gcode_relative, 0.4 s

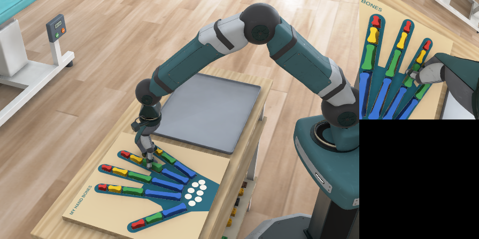R 551 -147 30, -32 51 -80, 43 -68 -60, 0, tips 47 46 119, 20 46 120, 5 41 64. Base. Camera 727 819 1001, -19 -75 -64, -97 25 0

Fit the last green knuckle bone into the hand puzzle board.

G91 G1 X0.2 Y0.0 Z-5.0
